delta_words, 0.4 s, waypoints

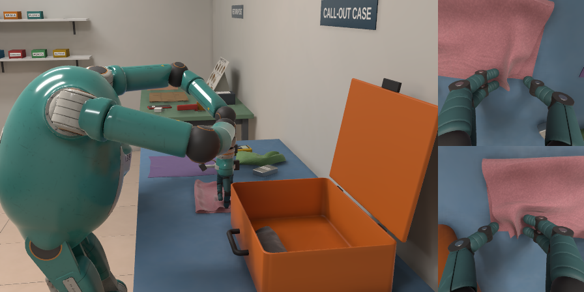R 15 591 1457, 0 100 -1, -13 1 99, 40, tips 0 -29 145, 12 28 146, -12 28 146. L 20 592 1652, 0 100 0, -10 0 100, 41, tips 0 30 145, 12 -28 146, -12 -28 146. Base. Camera 1419, 0 27 96, 100 1 0

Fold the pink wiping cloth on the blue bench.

R right 1 up 8 near 6 open 1t500499500i500502499m500500500 L left 1 up 8 away 6 tipaway 0 close 1t500500500i500500500m500500500 B500500500
